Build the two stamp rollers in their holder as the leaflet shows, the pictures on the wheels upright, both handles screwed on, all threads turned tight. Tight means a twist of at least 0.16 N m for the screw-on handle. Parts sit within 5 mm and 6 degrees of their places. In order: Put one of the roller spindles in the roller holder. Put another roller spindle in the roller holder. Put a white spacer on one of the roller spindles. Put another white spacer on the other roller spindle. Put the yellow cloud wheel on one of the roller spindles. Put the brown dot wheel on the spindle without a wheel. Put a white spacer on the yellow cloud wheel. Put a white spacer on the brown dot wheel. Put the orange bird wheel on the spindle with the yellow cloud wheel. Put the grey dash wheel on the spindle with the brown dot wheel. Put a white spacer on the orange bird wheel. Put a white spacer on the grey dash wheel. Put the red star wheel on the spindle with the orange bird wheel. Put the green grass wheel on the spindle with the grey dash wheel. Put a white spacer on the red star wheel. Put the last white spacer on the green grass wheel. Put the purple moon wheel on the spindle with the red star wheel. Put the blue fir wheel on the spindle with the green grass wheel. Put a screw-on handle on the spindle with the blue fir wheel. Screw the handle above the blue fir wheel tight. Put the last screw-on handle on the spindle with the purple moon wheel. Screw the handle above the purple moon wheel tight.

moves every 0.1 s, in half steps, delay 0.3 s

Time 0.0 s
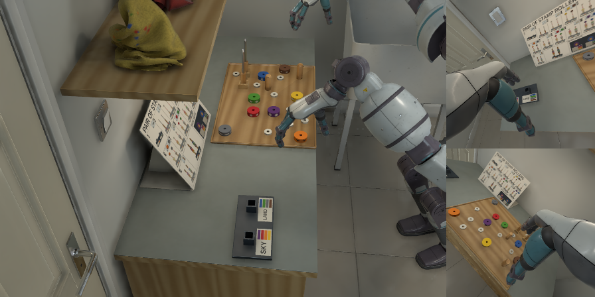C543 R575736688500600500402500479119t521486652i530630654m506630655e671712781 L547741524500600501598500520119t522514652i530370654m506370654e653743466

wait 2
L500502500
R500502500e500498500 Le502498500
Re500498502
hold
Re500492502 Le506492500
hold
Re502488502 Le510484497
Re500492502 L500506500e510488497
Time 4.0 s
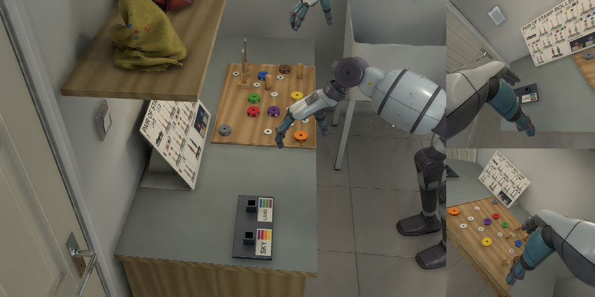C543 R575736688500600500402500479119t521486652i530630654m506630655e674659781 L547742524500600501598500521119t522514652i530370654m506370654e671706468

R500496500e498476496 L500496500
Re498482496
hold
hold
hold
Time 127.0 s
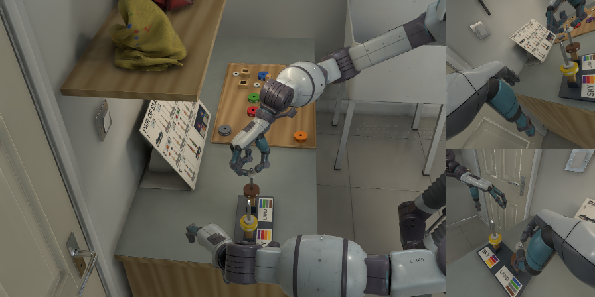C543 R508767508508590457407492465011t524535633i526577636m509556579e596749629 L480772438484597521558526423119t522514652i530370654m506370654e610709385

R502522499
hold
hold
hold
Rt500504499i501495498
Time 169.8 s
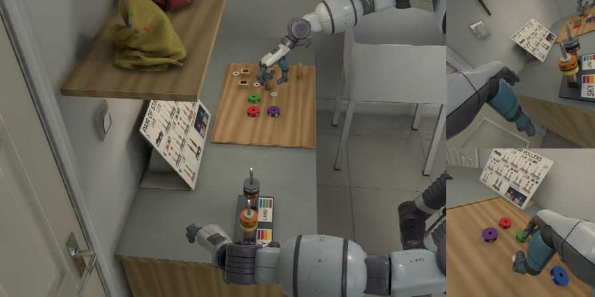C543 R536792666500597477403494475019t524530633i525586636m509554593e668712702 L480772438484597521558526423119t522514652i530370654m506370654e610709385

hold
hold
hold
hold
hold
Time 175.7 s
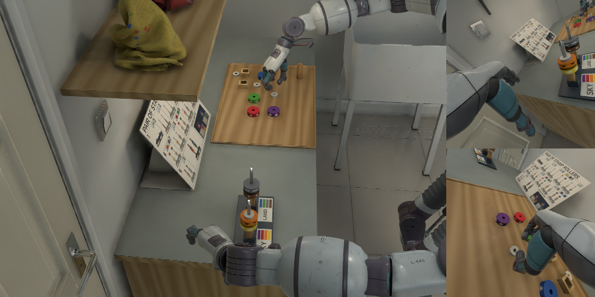C543 R538796667499600496424497435018t524531633i525585636m508554593e665716700 L480772437484597521558526423119t522514652i530370654m506370654e610709385

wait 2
R500520500502498499500e495502498
R500540500
R499552498
R499550498
R500540500501500502500
R502528499
R500514500
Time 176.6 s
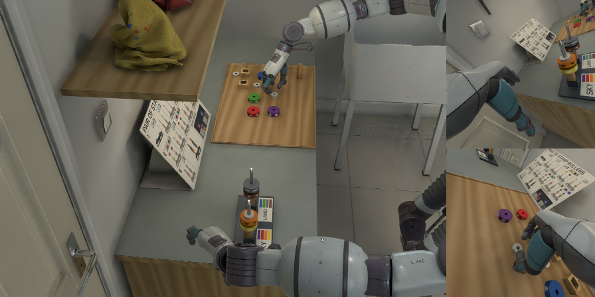C543 R538802667500600497425498434018t524531633i525585636m508554593e663718699 L480773437484597521558526423119t522514652i530370654m506370654e610709385

R500508500
hold
hold
Rt500502500i500499500
Rt500505500i500495500
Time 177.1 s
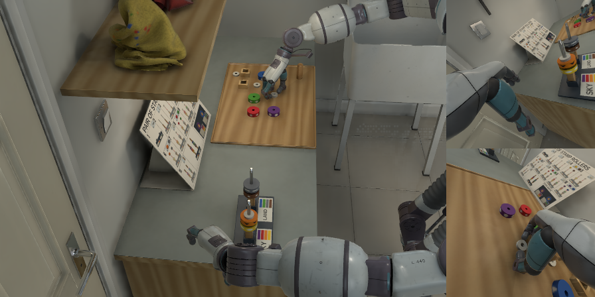C543 R538807667499600497425497434018t524531633i525585635m508554593e663721698 L480773437484597521558526423119t522514652i530370654m506370654e610709385

R500510500
hold
Rt500498500i500500501
Rt501500500i500499500m500500499
Rt501502499i501497499m500499496
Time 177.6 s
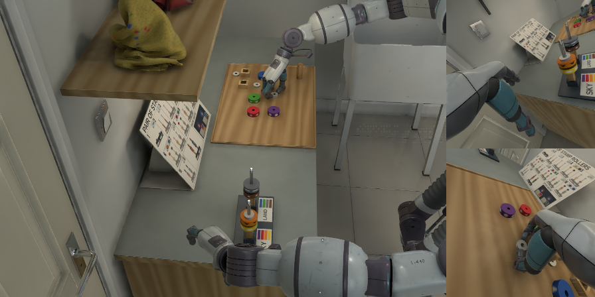C543 R538808667499600497425497434013t524534633i526582635m508554593e663721698 L480773437484597521558526423119t522514652i530370654m506370654e610709385

Rt501504499i501496499
Rm500500496
Rt500504500i500495500m500500496
Rm500500496
hold
Rt501505499i501495499m500500496
hold
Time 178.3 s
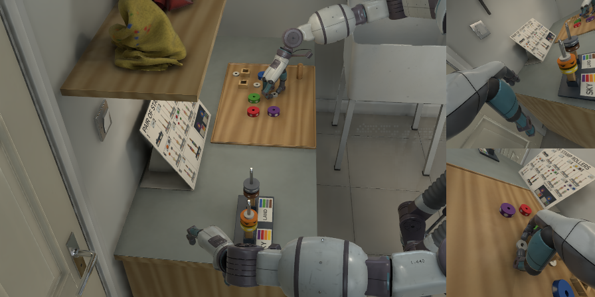C543 R538808667499600497425497434012t524535632i526580634m508554588e663722698 L480773437484597521558526423119t522514652i530370654m506370654e610709385

R503506501m500500496
R503494501
R501476497m500501497
R495450489
R493434473500502500500
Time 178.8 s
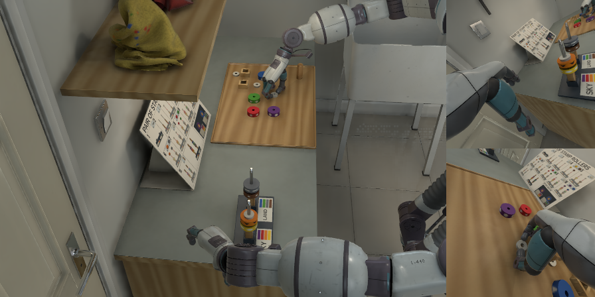C543 R538808667499600497425497434011t524535632i526580634m509554582e663721698 L480773437484597521558526423119t522514652i530370654m506370654e610709385

R487438432500504500500
R478450394499506498500e477496497
R471458373499508498500
R470462370500508500500
R473466366500508500500
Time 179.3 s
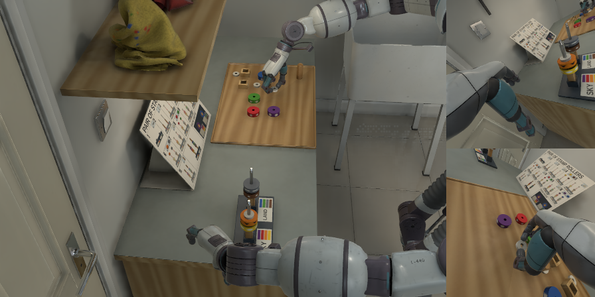C543 R537796661499600497424497436011t524535633i526580635m509555579e663717700 L480772437484597521558526423119t522514652i530370654m506370654e610709385

R474464368498508501500
R472462369498508501500
R472466369500506500500
R471466367501506502500
R472466369501508502500e424538447
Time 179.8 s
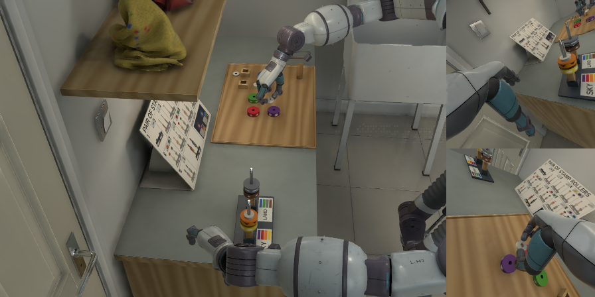C543 R529786627499600497419498441011t524535633i526580635m509555579e651723694 L480773437484597521558526423119t522514652i530370654m506370654e610709385

R474464368500508500500e419534440
R472462369500508500500
R474464368500506500500
R474466368501506502500
R472464369501508502500
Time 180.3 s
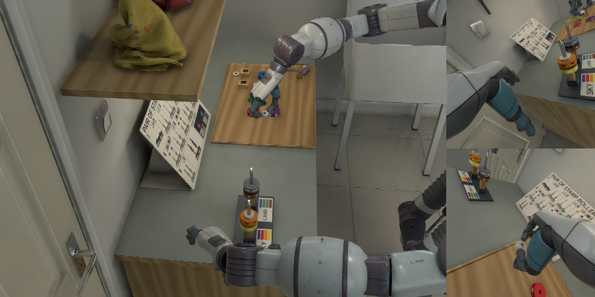C543 R522777594499600497415498447011t524535633i526580635m509555579e633733681 L480773437484597521558526423119t522514652i530370654m506370654e610709385

R472464369500508500500
R472464369500508500500e415510403
R472466369501508502500e417502398
R472466369501508502500e420500395
R474464368500508500500e426498390
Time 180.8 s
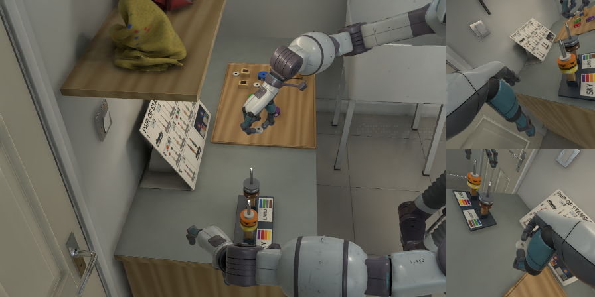C543 R515768561499600497412498453011t524535633i526580635m509555579e611741660 L480773437484597521558526423119t522514652i530370654m506370654e610709385

R474466374500506500500e433492391
R476466384501506502500e443486398
R482478414
R490486444499504503500
R493492477499502503500
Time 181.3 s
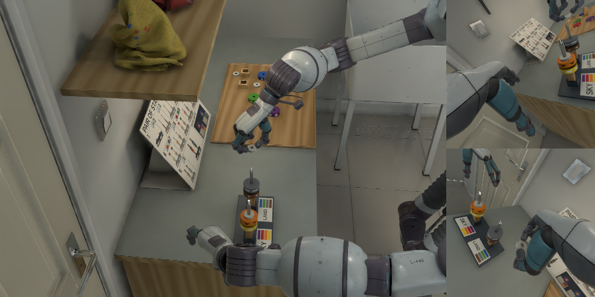C543 R508759527500600498409499459011t524535633i526580635m509555579e591741632 L480773437484597521558526423119t522514652i530370654m506370654e610709385

hold
R501502502
hold
hold
R500500500
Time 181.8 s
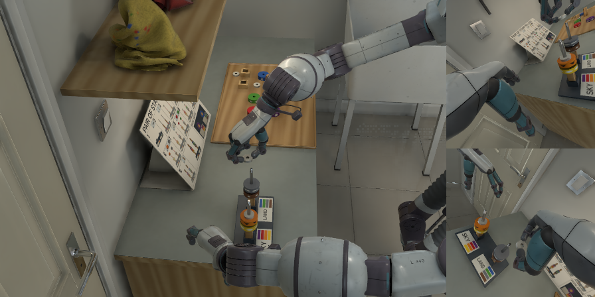C543 R505755514499600498408498461011t524535633i526580635m509555579e585739620 L480773437484597521558526423119t522514652i530370654m506370654e610709385

hold
hold
R505504487499500498500
R512510471497500497500
R514514466
R511514474497500499500
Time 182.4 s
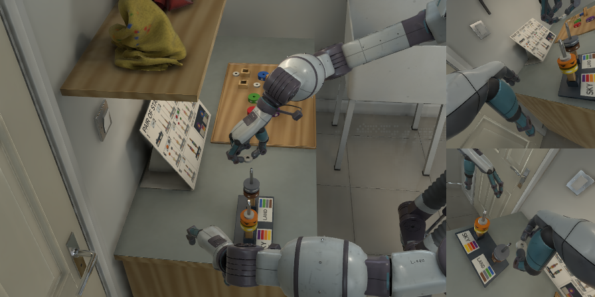C543 R505756514498600498408498461011t524535633i526580635m509555579e585739620 L480773437484597521558526423119t522514652i530370654m506370654e610709385

R505514485
R502518495
R500530500
R501542502
R501558502
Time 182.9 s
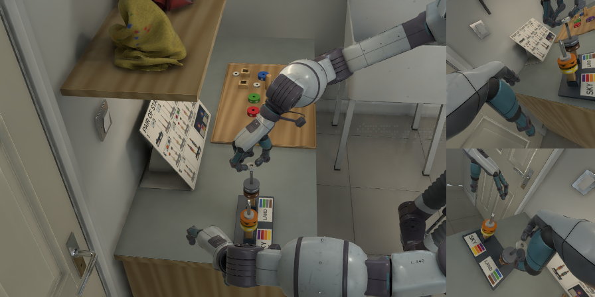C543 R508759508500600496408498461011t524535633i526580635m509555579e586741616 L480773437484597521558526423119t522514652i530370654m506370654e610709385

R500562500e518522506
R502552499
R502536499
R500516500
R500506500
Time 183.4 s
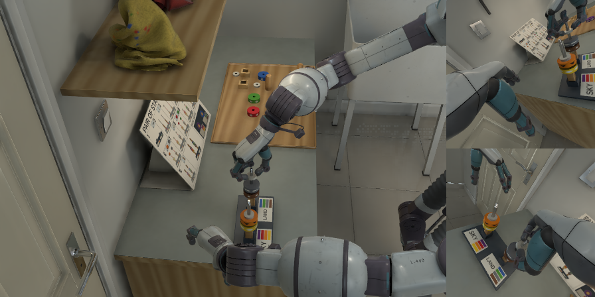C543 R508770508500600496408499461011t524535633i526580635m509555579e589746617 L480773437484597521558526423119t522514652i530370654m506370654e610709385

hold
hold
hold
Rt501504499m500501499
Rt500501500i500498500m500501500
R500498500t500499500i500501500m500499500
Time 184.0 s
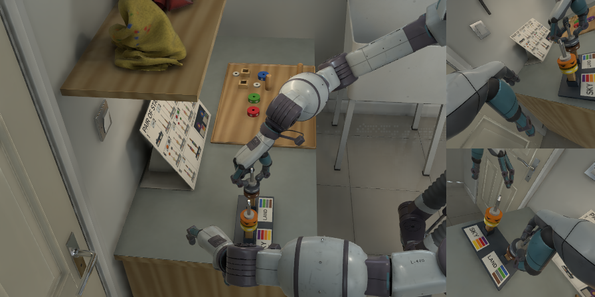C543 R508775508500600496408498461011t524535633i526580635m509555579e591748617 L480773437484597521558526423119t522514652i530370654m506370654e610709385

Rm500499501
Rt500499500i500501500
Rt500498500i500502500
Rt500496500i500503500
Rt500493500i499507500m500500504
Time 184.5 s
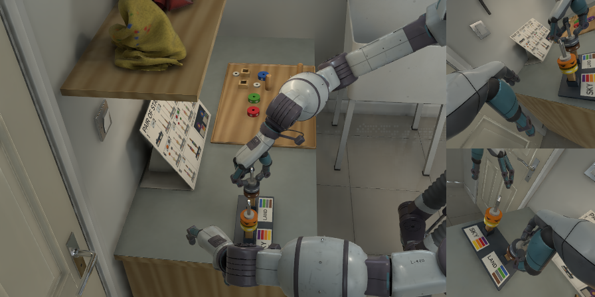C543 R508774508500600496408498461013t524534633i526581635m509555579e591748617 L480773437484597521558526423119t522514652i530370654m506370654e610709385

Rt500491502i498510500m500500507
Rt499490506i498511505m500499509
Rt498494505i498508506m500500508
Rm500500506
Rt498499501
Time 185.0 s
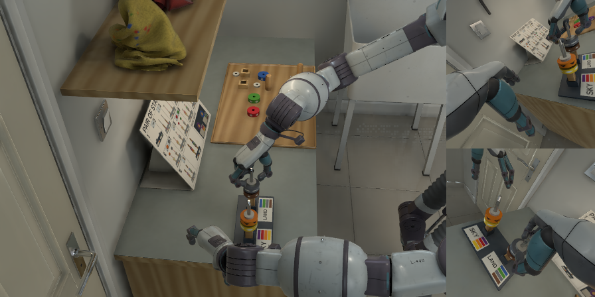C543 R508775508500600496408498461026t524526634i525589635m509554585e591748617 L480773437484597521558526423119t522514652i530370654m506370654e610709385

Rt499499501m500500502
R500496500
R499476503t502500501
R499454509500502500500
R502448542496510502500t501500500
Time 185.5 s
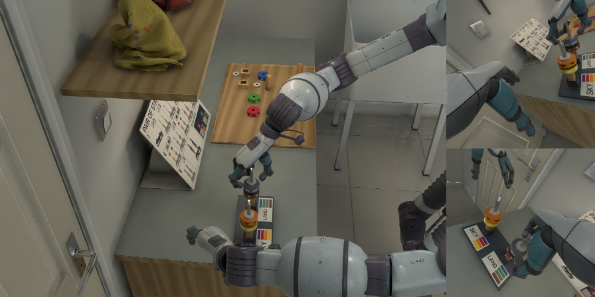C543 R508775508500600496408498461034t522521639i523596641m508554592e591748617 L480773437484597521558526423119t522514652i530370654m506370654e610709385

R508460581494518500500e522498563
R511490616492526501500e546514585
R512512629490530502500e562522591
R514532633489534500500e574530590
R511532632490534502500e577524587
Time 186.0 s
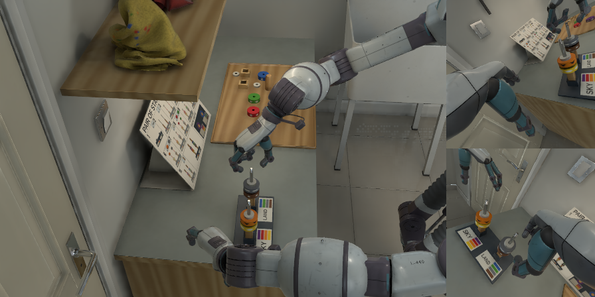C543 R509765519499600493405496469034t523520639i523595641m508554592e592746623 L480773437484597521558526423119t522514652i530370654m506370654e610709385

R511532632492532501500
R513532631492532501500
R514534633492532501500
R513532631490532502500e584506571
R513532631490532502500e583498570
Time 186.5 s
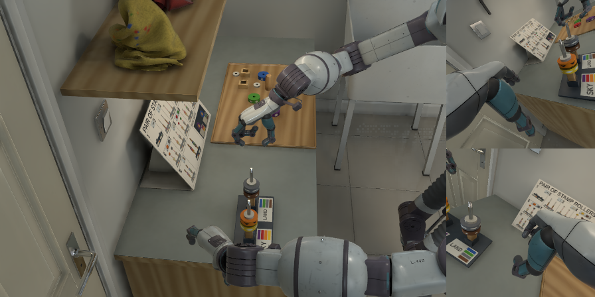C543 R512772552494599485400493498034t523520639i523595641m508554592e610752646 L480773437484597521558526423119t522514652i530370654m506370654e610709385

R513532631492532501500e581496564
R513532631492532501500e579496556
R512532629491532504500e578494552
R511532632491532504500e576490548
R513532631492532501500e572488544
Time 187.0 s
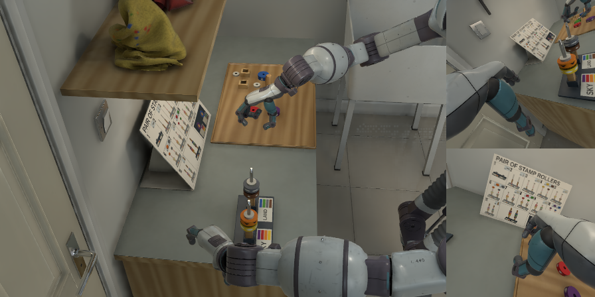C543 R515780585487597479404493526034t523520639i523595641m508554592e631754664 L480773437484597521558526423119t522514652i530370654m506370654e610709385

R513530631492534501500e568486539
R512532629493534503500e564486534
R512532623493530503500
R511526610493528503500
R509520585494522502500
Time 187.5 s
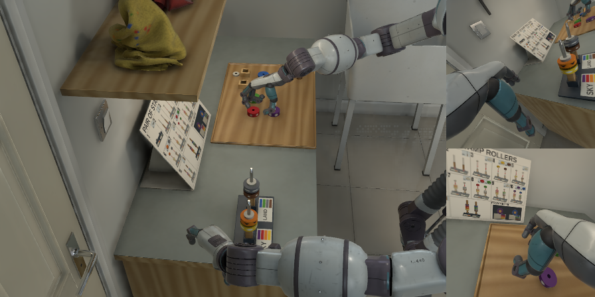C543 R518787619478594475415494553034t523520639i523595641m508554592e650751676 L480773437484597521558526423119t522514652i530370654m506370654e610709385

R505514554496514502500
R502506525
hold
hold
hold
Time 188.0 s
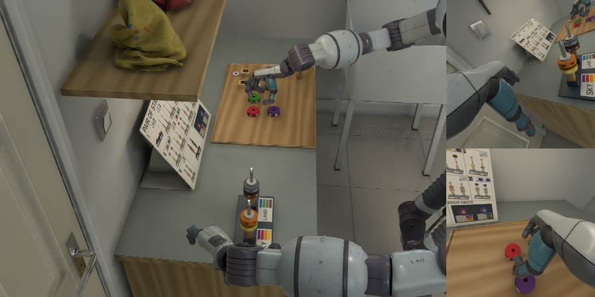C543 R519792641472592475427496568034t523520639i523595641m508554592e661748681 L480773437484597521558526423119t522514652i530370654m506370654e610709385

hold
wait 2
R490516491
R480534482e480520478
R477550477e480526472
R482548483500502500500e486526476
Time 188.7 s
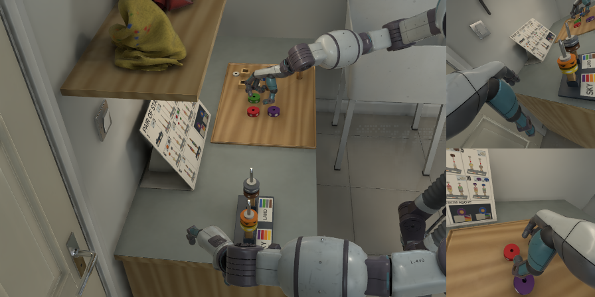C543 R519793641472593475427496568034t523520639i523595641m508554592e662748681 L480773437484597521558526423119t522514652i530370654m506370654e610709385

R491544489e494522481
R497532497
R497514499 L500494500500500500500
hold
hold
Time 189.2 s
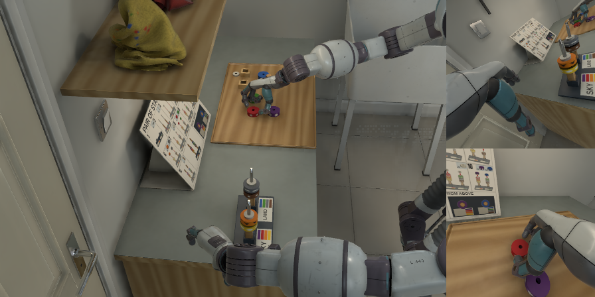C543 R515804637472593475427497569034t523520639i523595641m508554592e658754676 L480773437485597521558526423119t522514652i530370654m506370654e610710385

L500502500
Rt500501497i500499497
Rt501505494i501496494
R501502502
Rt501504497i501496497
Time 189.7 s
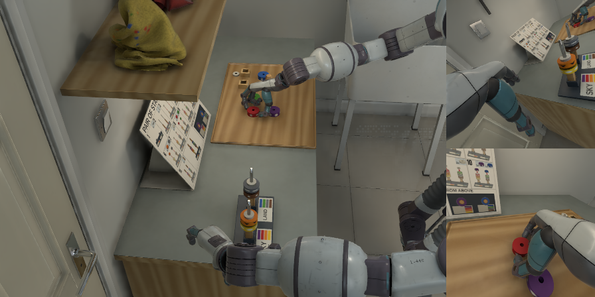C543 R515805637472593475427496569034t523521639i523595641m508554592e658755675 L480773437485597521558526423119t522514652i530370654m506370654e610709385

Rt500502499i500496499
Rt499497503i500499500
Rt500501502i501497499m500500499
Rt500505501i501494498m500500496
Rt501508499i501492497
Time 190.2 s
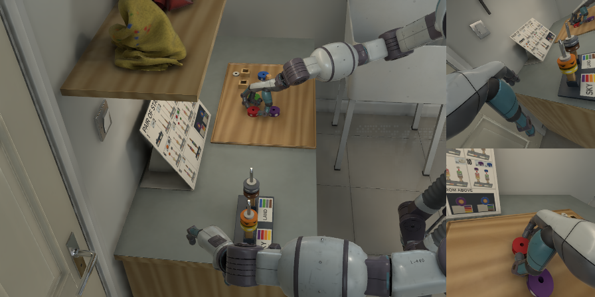C543 R515806637472593475427496569026t524525634i525590635m508554592e658755675 L480773437485597521558526423119t522514652i530370654m506370654e610709385

Rm500500496
Rt501508496i501493498m500500496
Rm500500496
Rm500500496
Rm500500496
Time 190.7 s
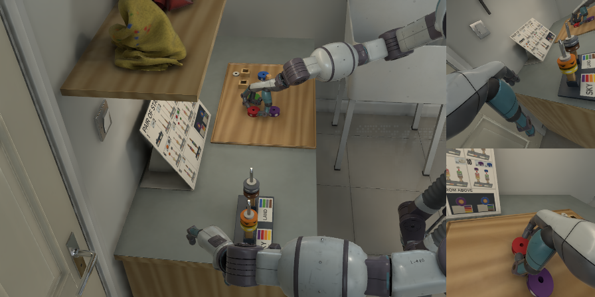C543 R515805637472593475427496569025t524525636i525588634m509554588e658755675 L480773437485597521558526423119t522514652i530370654m506370654e610709385

R500498500
R500484500t500507498m500500496
R499468498
R497446488500498500500
R497432471500494500500m500502498
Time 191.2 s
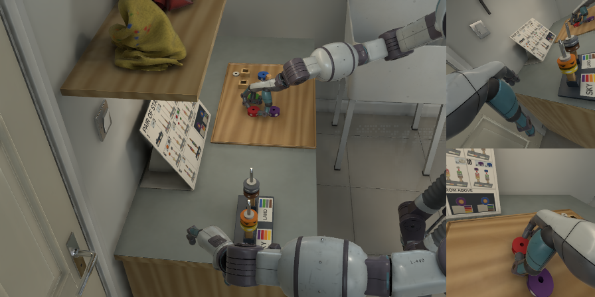C543 R515805637472593475427496569025t524526634i525588634m509554582e658755675 L480773437485597521558526423119t522514652i530370654m506370654e610709385

R492426434500486500500e468486502
R490434398500478500500e456494492
R488440377500472500500e446502479
R488444373500470500500e441506472
R486440372500472500500e435504468
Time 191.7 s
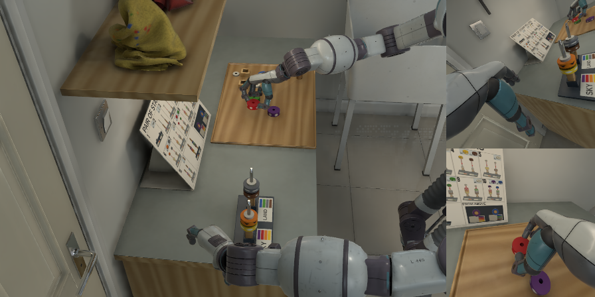C543 R514790628473593473423496564025t524526634i525588634m509556578e655752676 L480773437485597521558526423119t522514652i530370654m506370654e610709385

R488444371499472498500
R488444371499472498500
R488446373497470499500
R488444373498472501500e426498453
R488444373500472500500e423494450
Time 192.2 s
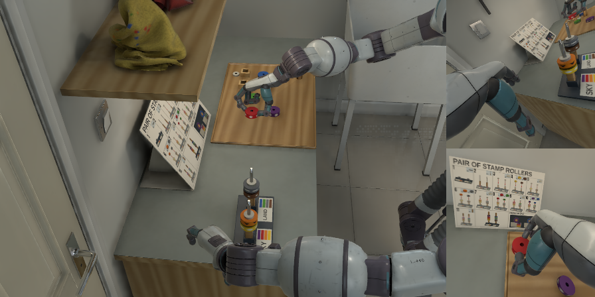C543 R512776595480593468410496543026t524526634i525588634m509556578e640753669 L480773437485597521558526423119t522514652i530370654m506370654e610709385

R488444371500472500500e420492442
R487450369498472501500e421492435
R486458367498472501500e424490432
R486462367498470501500
R487468365500470500500
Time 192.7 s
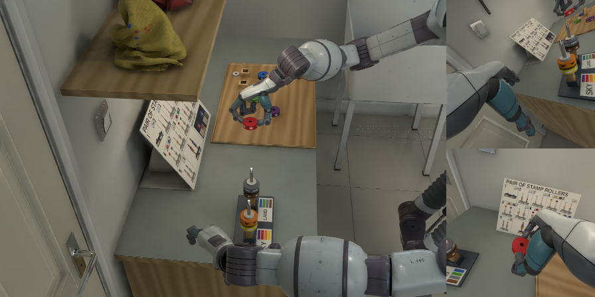C543 R509762562489593464402496520026t524526634i525588634m509556578e620753655 L480773437485597521558526423119t522514652i530370654m506370654e610709385

R486474363499472498500
R486480361498472501500e436484414
R486488361498472501500e441482414
R486494363498472501500e445482410
R488500362498472501500e452484405
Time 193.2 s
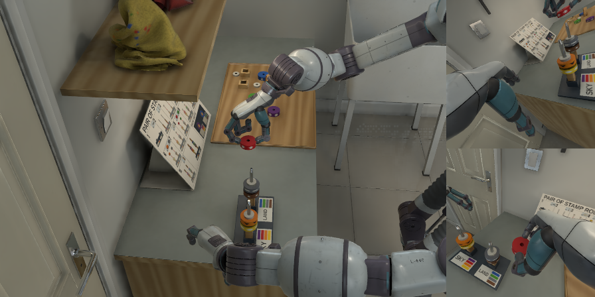C543 R506754527499593463400497494026t524526634i525588634m509556578e601750635 L480773437485597521558526423119t522514652i530370654m506370654e610709385

R488504366498474501500e459482407
R488506377498476501500e465482411
R490506407498482501500e476486432
R493504440498490501500
R496504474499496503500
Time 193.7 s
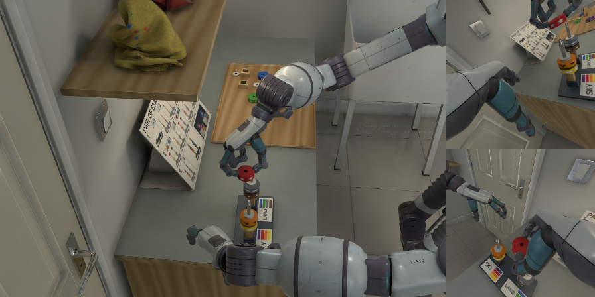C543 R503753492508593463405497470026t524526634i525588634m509556578e587745612 L480773437485597521558526423119t522514652i530370654m506370654e610709385

R500502494
R501500502498500501500
hold
hold
hold
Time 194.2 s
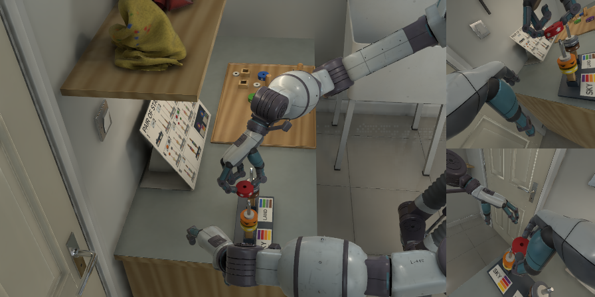C543 R502754481510593464407496463026t524526634i525588634m509556578e583742601 L480773437485597521558526423119t522514652i530370654m506370654e610709385

hold
hold
R506506484
R513512469
R516518465
R511520478
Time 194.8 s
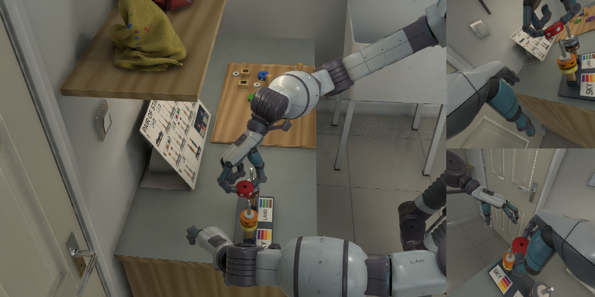C543 R502754481511592463407496463026t524526634i525588634m509556578e583743601 L480773437485597521558526423119t522514652i530370654m506370654e610709385

R505522491
R500526500
R498544501
R500562500499500498500
R502562499t499508498i501490498
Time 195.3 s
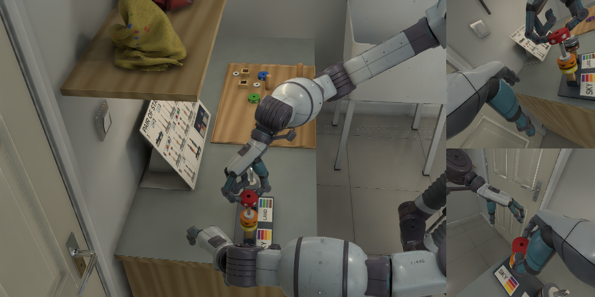C543 R505758475511592463407496463026t524526634i525588634m509556578e584745597 L480773437485597521558526423119t522514652i530370654m506370654e610709385

R500544500e510514504
R500522500
hold
hold
hold
